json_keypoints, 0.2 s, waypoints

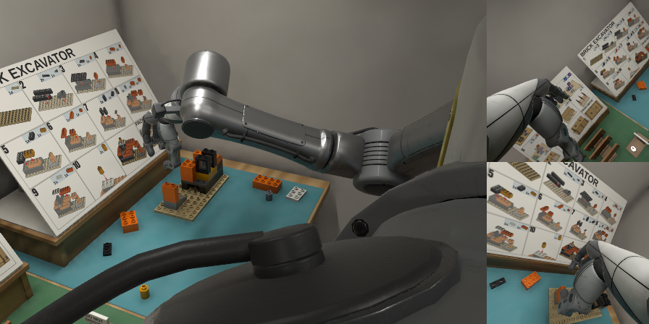R 708 -206 141, 9 10 -99, 98 -19 7, 27, tips 15 22 122, 17 83 125, 7 47 80, -11 44 71. L 607 185 370, 0 0 -100, -100 0 0, 104, tips 9 10 133, 25 -112 135, 6 -113 135, -11 -113 131. Base. Camera 87 282 581, 55 -67 -50, -77 -63 0
{"right": {"points": [697.7, -218.6, 260.3, 685.1, -202.0, 139.9, 730.9, -210.9, 142.9], "thumb": [14.9, 21.9, 122.4], "index": [16.5, 82.5, 124.7], "middle": [7.1, 47.1, 80.4], "ring": [-10.6, 43.7, 70.8]}, "left": {"points": [607.5, 184.9, 490.0, 545.4, 185.0, 370.1, 669.1, 185.1, 369.8], "thumb": [8.8, 9.9, 133.1], "index": [24.9, -112.5, 134.8], "middle": [6.5, -112.6, 135.3], "ring": [-11.4, -113.3, 131.3]}, "base": [0.0, 0.0, 0.000]}

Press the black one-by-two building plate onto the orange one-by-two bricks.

{"right": {"points": [692.4, -169.8, 247.0, 684.5, -147.9, 127.5, 722.7, -161.5, 129.4], "thumb": [15.4, 26.2, 122.0], "index": [16.5, 78.6, 123.7], "middle": [7.1, 47.1, 79.6], "ring": [-10.7, 43.9, 70.6]}, "left": {"points": [607.5, 185.2, 489.8, 545.5, 185.2, 370.0, 669.2, 185.2, 369.7]}, "base": [0.1, 0.0, 0.000]}
